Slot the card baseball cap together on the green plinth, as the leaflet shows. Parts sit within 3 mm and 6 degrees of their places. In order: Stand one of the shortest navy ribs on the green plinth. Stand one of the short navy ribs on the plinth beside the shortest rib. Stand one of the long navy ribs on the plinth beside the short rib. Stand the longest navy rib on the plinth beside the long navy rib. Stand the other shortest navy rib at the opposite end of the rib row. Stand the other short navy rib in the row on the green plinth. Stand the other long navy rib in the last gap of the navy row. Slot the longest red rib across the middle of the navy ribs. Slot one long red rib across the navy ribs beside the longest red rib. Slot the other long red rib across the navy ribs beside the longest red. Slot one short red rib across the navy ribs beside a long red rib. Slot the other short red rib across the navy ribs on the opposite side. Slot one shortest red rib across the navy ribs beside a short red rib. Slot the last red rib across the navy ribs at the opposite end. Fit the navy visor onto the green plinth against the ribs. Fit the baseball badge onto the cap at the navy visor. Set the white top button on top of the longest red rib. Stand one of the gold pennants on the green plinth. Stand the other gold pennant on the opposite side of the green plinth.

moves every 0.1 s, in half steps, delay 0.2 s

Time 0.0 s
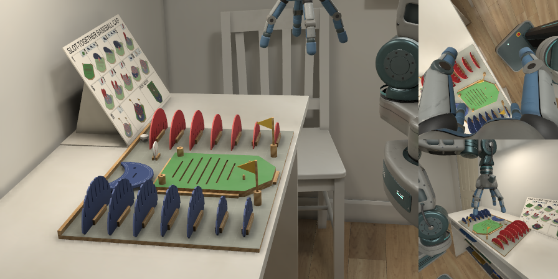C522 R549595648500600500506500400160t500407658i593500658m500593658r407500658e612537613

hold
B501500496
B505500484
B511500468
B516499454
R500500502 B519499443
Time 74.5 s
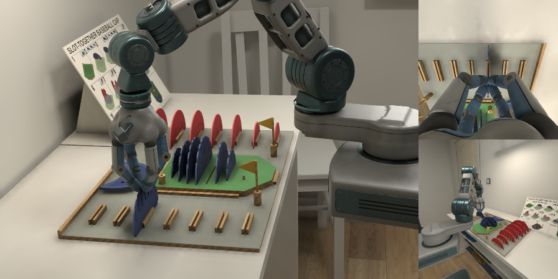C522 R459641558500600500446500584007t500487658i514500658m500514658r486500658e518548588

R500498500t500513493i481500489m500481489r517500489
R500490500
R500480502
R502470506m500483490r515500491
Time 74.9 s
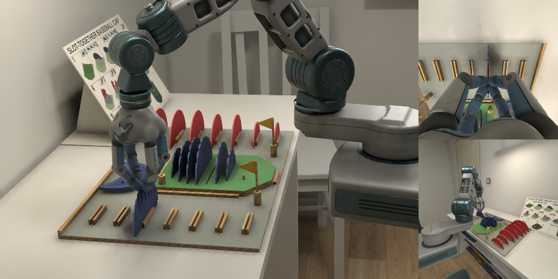C522 R459641558500600500446500584004t500488657i512500657m500512657r488500657e518548588

R509464511
R520458528
R532452545
R543448563
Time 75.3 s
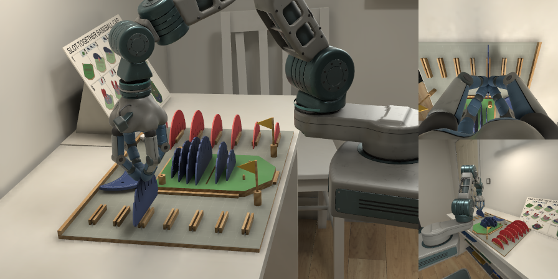C522 R460635560500600500446500584004t500488656i512500657m500512657r488500657e522545591

R552450574502500500500
R557452580
R559456579504500498500e567482557
R559460581
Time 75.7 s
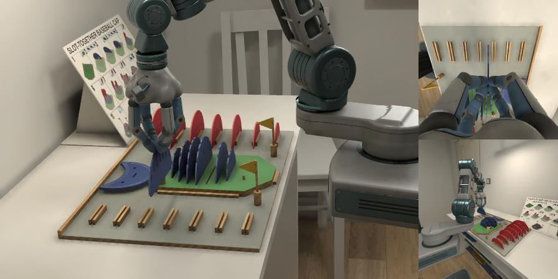C522 R469624575499600501446499584004t500488656i512500657m500512657r488500657e536539602

R559466583
R555480580504500498500
R550498574
R543518561504500500500
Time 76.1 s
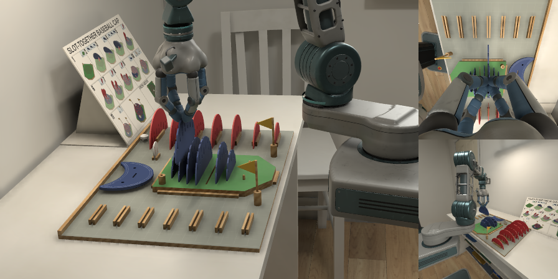C522 R482616592499600502446498584004t500488656i512500657m500512657r488500657e551536613

R536534551
R527554538
R518566527502500498500
R511564513
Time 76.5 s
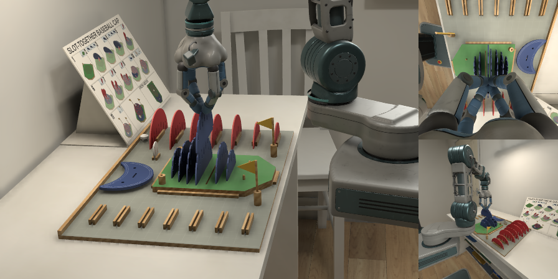C522 R491621605499600504446496584004t500488656i512500657m500512657r488500657e559536618

R504554506502500500500
R502540502
R500526500
R500512500
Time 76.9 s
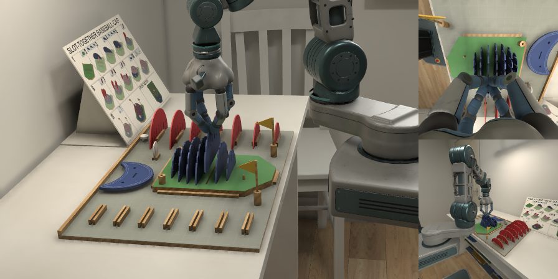C522 R493634608500600506446496584004t500488656i512500657m500512657r488500657e555536618

hold
hold
Rt500510495i484500491m501483490
hold
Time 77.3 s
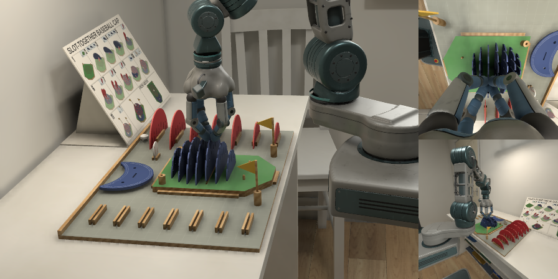C522 R493636608500600506446495584004t500488657i512500657m500512657r488500657e554536618

hold
hold
R498502498
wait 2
R500500500
hold
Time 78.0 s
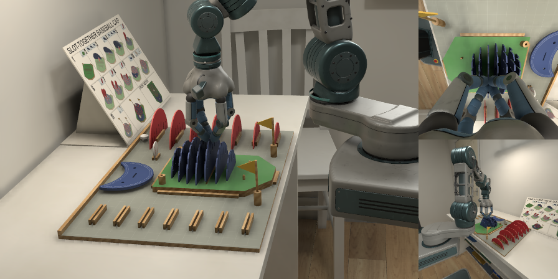C522 R492637608500600506446495584004t500488657i512500657m500512657r488500657e554536617

Rm501483489r516499490
hold
hold
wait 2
R502502502
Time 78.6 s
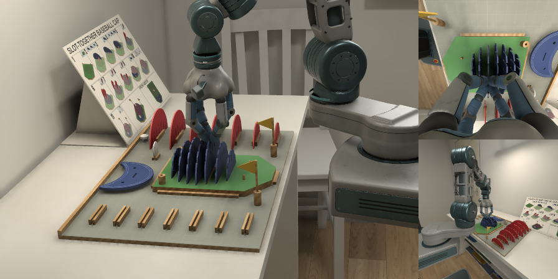C522 R492637608500600506446495584004t500488657i512500657m500512657r488500656e554536617

Ri484499491m501483490r516499491
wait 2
Ri484499491m501483490r516499491
Ri484499491m501483490r516499491
Ri484499491m501483490r516499491
Ri484499491m501483490r516499491
Ri484499491m501483490r516499491
Ri484499491m501483490r516499491
Ri484499491m501483490r516499490
Ri484499491m501483490r516499490
R500498500i484499491m502483490r516499490
R500498500498498502500i484499491m502483490r516499491
Ri484499491m502483490r516499491
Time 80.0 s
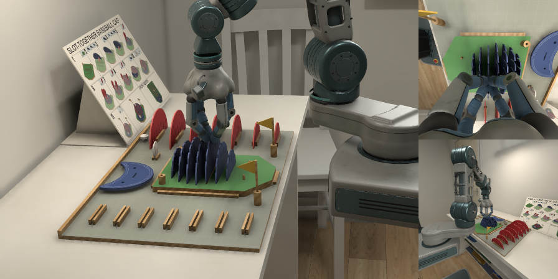C522 R493637608500600506446495584004t500488657i512500657m500512657r488500656e554536618

Ri484499491m502483490r516499491
Ri484499491m502483490r516499491
Ri484499491m502483490r516499491
Ri484499491m502483490r516499490
Ri484499491m502483490r516499490
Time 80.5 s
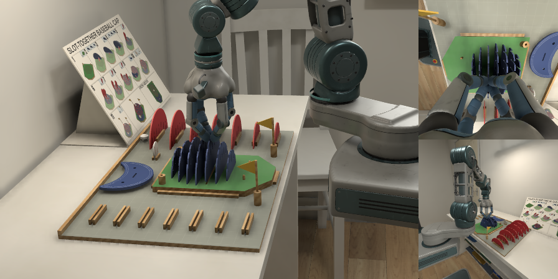C522 R493637608499600505445496583004t500488657i512500657m500512657r488500656e555536618

Ri484499491m502483490r516499490
Ri484499491m502483490r516499491
Ri484499491m502483490r516499491
Ri484499491m502483490r516499491
Ri484499491m502483490r516499491
R500502500i484499491m502483490r516499490
R500504500i484499491m502483490r516499490
R500506500i484499491m502483490r516499490
Ri484499491m502483490r516499491
R500504498i484499491m502483490r516499491
R502506496500500502500i484499491m502483490r516499491
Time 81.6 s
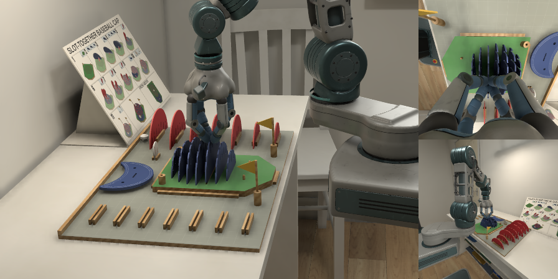C522 R493638608499600505445496583004t500488657i512500657m500512657r488500656e554536618

Ri484499491m502483491r516499491
R502504500498500502500i484499491m502483491r516499491
R500502502494500502500i484499491m502483490r516499491
R500502504494500502500i484499491m502483490r516499491
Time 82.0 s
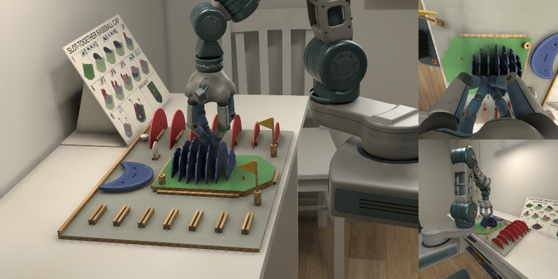C522 R493639607498600505445495583004t500488657i512500657m500512657r488500656e555536618

R501500506494500501500i484499491m502483490r516499491
R502500506494500501500i484499491m502483490r516499491
Rt501510495i484499491m502483490r516499491
Rt501510495i484499491m502483490r516499491
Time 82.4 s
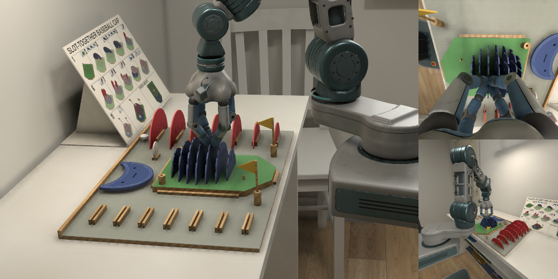C522 R493639608497600500445498584004t500488657i512500657m500512657r488500656e556536619

R498500500498500500500t501510495i484499491m502483490r516499491
Rt501510495i484499491m502483490r516499491
Rt501510495i484499491m502483490r516499491
Rt500508496i488499493m502487492r512499493
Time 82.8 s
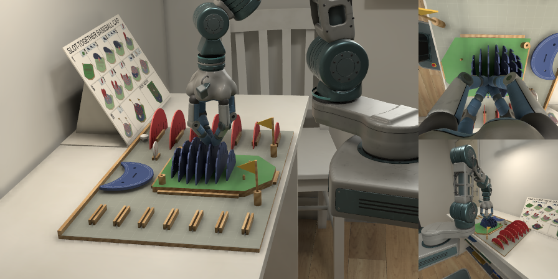C522 R493639609497600499445499584004t500488657i512500657m500512657r488500656e556536620

Rt500503499i496500498m501496498r504500498
Rt500499500i501500500m500501500r499500500
Rt500497500i503500500m500503500r497500500
Rt500497500i503500500r497500500
hold
Rt500499500m500501500
hold
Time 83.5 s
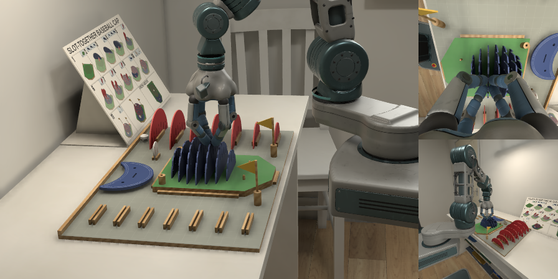C522 R493639609497600499445499584011t500485657i515500657m500515657r485500657e556536620

Rt500499500i501500500m500502500
Rr499500500
Rt500499500i501500500
Rt500499500
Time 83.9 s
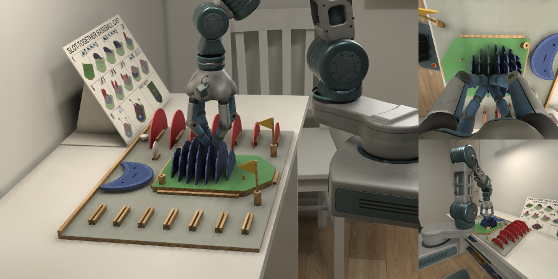C522 R493639609497600499445499584013t500484657i516500657m500516657r484500657e556536620

hold
hold
R500496500
R500494500
R502492500
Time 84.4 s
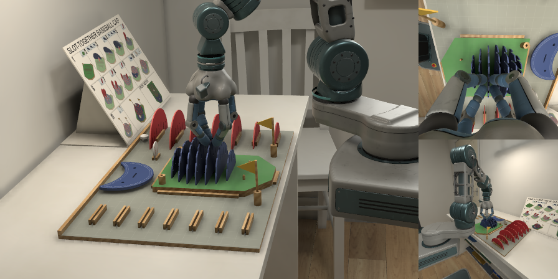C522 R493639609497600499445499584015t500483657i517500657m500517657r483500657e556536620

R502492500
R500490500
R498488502t500498500i503500500m500503500r497500500
R495484506
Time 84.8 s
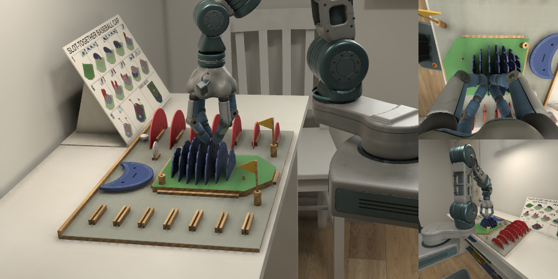C522 R493637609497600499445499584015t500483657i517500657m500517657r483500657e557536620

R491480517i502500500
R479482538
R469486559502500498500
R458494578
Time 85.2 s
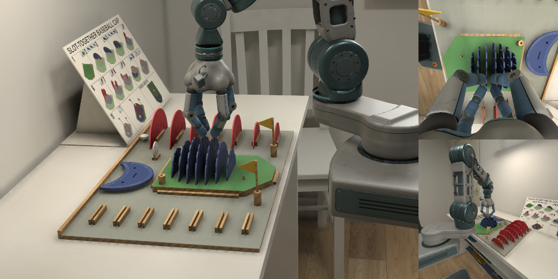C522 R491633613497600499445499584020t500481657i519500657m500520657r480500657e557536621

R451498590
R448502597
R448506599502502500500
R448508597502502498500
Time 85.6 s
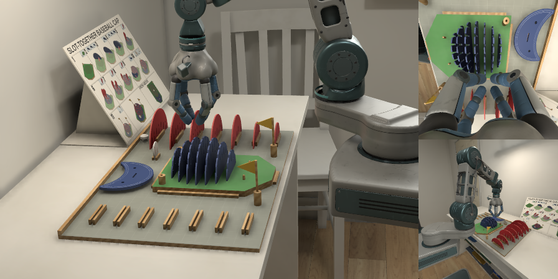C522 R481632631498600499445500584020t500481657i519500657m500520657r480500657e548538625

R448510597
R446512597
R448510595e444542545
R451510586502500500500e449546542
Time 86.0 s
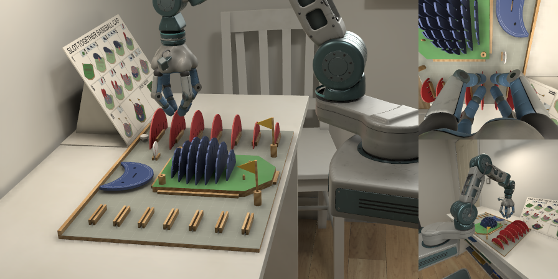C522 R469634652500600499446501584020t500481657i519500657m500520657r480500657e534545633

R457510580
R463510565
R470510551
R481510532
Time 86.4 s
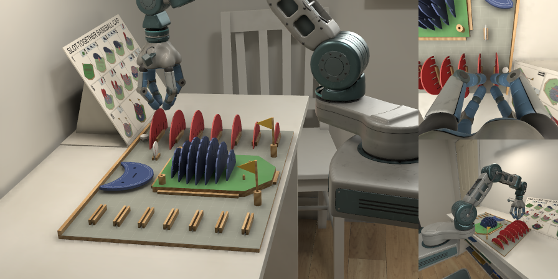C522 R460637669500600499446501584020t500481657i519500657m500520657r480500657e524555641

R489510517
R496506504
hold
hold
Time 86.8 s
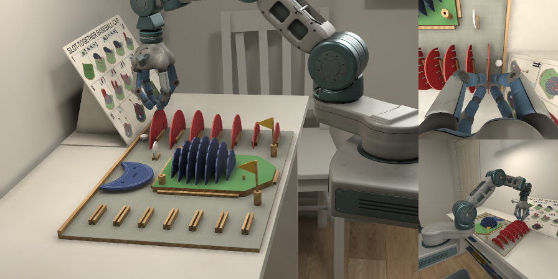C522 R457639674500600499446500584020t500481657i519500657m500520657r480500657e520558644

R500508500
R498516500
R498520500
R500518500
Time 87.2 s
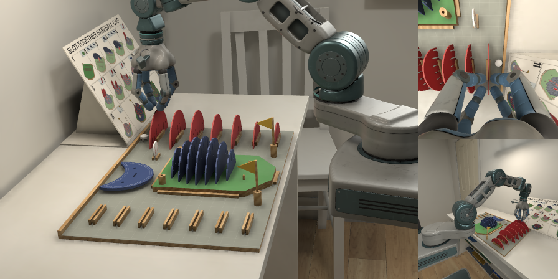C522 R457640674500600500446500584020t500481657i519500657m500520657r480500657e520559644

R500512500
hold
R500500500
Rt500504500i496500500m500496500r504500500
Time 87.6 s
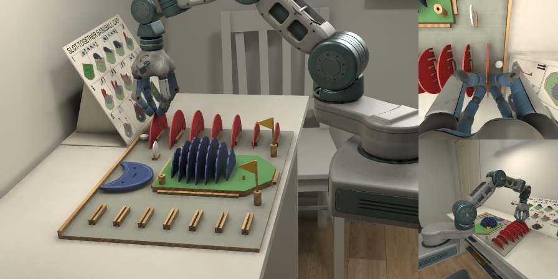C522 R457643674500600500446500584020t500481657i519500657m500520657r480500657e520559644

hold
Rt500504500i496500500m500496500
Rt500504500i495500500m500496500r504500500
Rt500504500m500496500
Rt500502500i495500500m500496500r504500500
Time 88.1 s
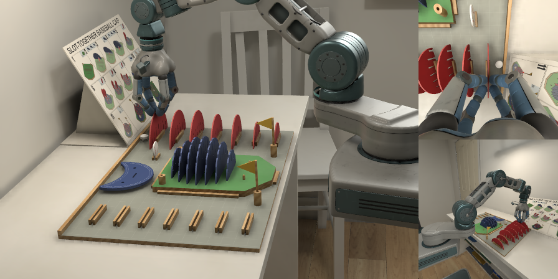C522 R457643674500600500446500584010t500486657i514500658m500515657r485500657e520559644

Rt500499500i501500500m500500501r504500501
Rt500503499i496500498m500496498r503500499
Rt500508496i489500494m500489494r509500495
Rt500512494i482500490m500483490r515500490
Rt500512493i481500489m500482489r516500489
R500494500t500511494r515500491
R500488500m500484491
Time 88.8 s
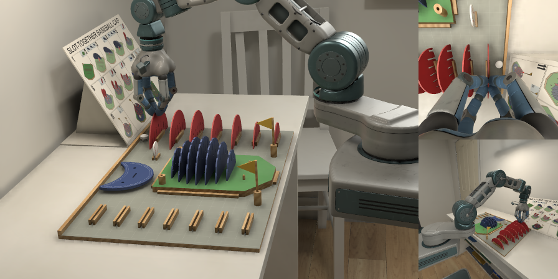C522 R457643674500600500446500584005t500488657i512500657m500512657r488500657e520559644

R500482500i483500490
R500478500500498500500
R502474496500490500500
R505470490500482498500
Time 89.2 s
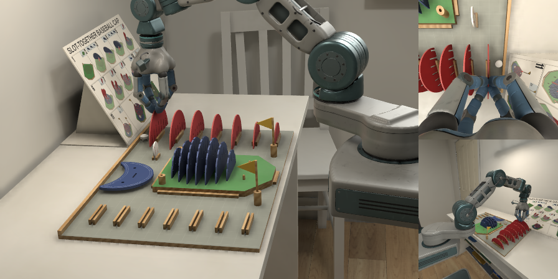C522 R457640674500600500446500584004t500489657i512500657m500512656r488500656e520559644

R510468479500472498500
R515466469500466500500
R521466458500464500500
R526466448500462500500
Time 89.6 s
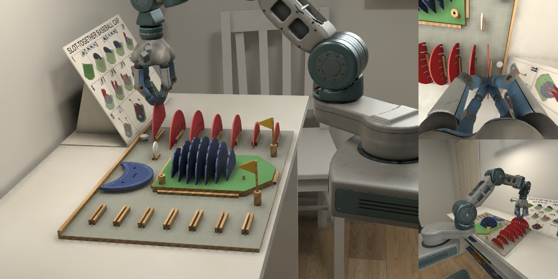C522 R458634671500600500433500574004t500489657i512500657m500512656r488500656e524555641

R527470442500462500500
R529472437500464500500
R531476435500464498500
R531478435500464498500
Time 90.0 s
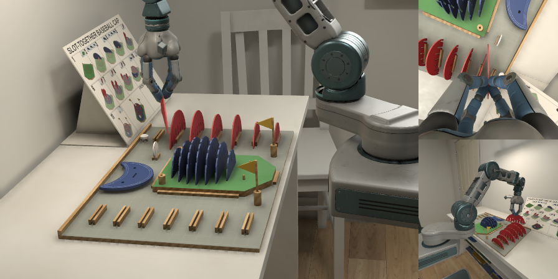C522 R464627660499600500415499552004t500489657i512500657m500512656r488500656e532547635

R529480435500464498500
R531480435498462498500
R531482435498462500500
R531482435498464500500
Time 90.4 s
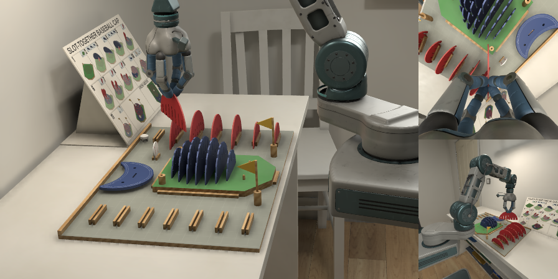C522 R470622646500600501404500527004t500489657i512500657m500512656r488500656e541542629

R531484435500464498500
R529486435500464498500
R531486435500464500500
R531488437498462500500
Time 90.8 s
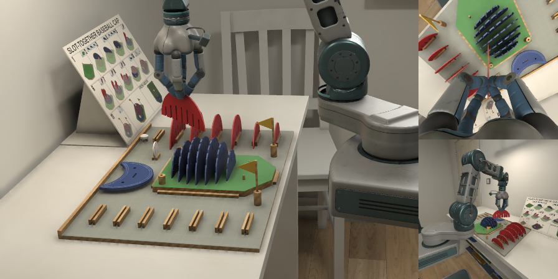C522 R477619631500600501400500499004t500489657i512500657m500512656r488500656e549539625

R527492442498462498500
R524494448500464498500
R520498454500464498500
R517502462500464500500
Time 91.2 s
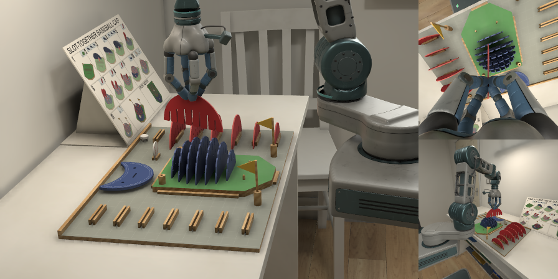C522 R483616618500600500404500472004t500489657i512500657m500512656r488500656e555537622

R514508471500468500500
R510510479498476498500
R505512488498486498500
R502510498
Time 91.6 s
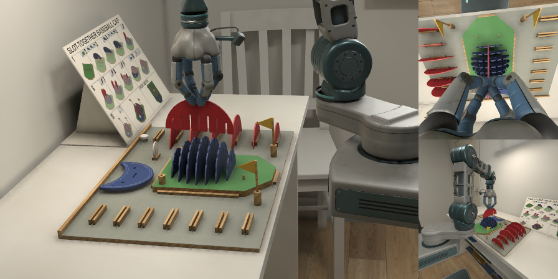C522 R487617611500600501414500449004t500489657i512500657m500512656r488500656e557537621

R500506500
hold
hold
hold
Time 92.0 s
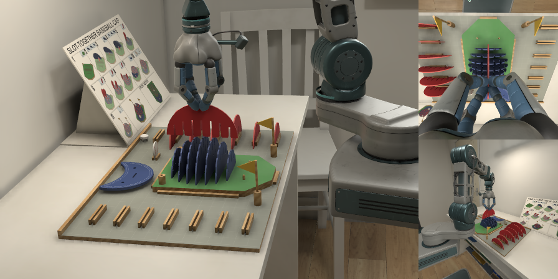C522 R488619610500600500416500445004t500489657i512500657m500512656r488500656e557537621

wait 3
R500502502498500498500
R500508502496498496500
R500516502i483499490m501485491r515499491
R500524500i483499490m501485491r515499491
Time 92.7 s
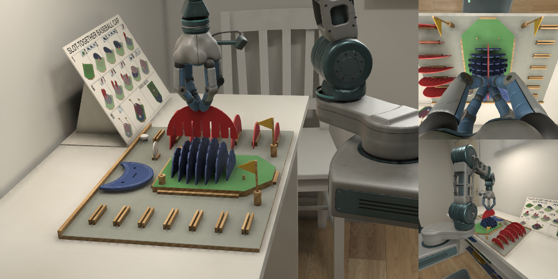C522 R487620610502600498416500445004t500489657i512500657m500512656r488500656e556537621

R500530500i483499490m501485491r515499491
R500530500i483499490m501485491r515499491e493506507
R500528500i483499490m501485491r515499491
R502526500i483499490m501485491r515499491
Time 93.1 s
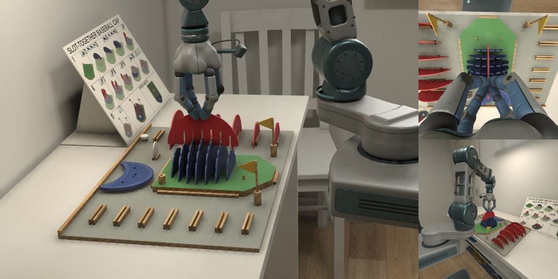C522 R487626610502600498417501445004t500489657i512500657m500512656r488500656e554538622

R500522500i482499490m501485491r515499491
R498516500i482499490m501485491r515499491
R500512500i483499490m501485492r515499492
R500514500i483499490m501485492r515499492
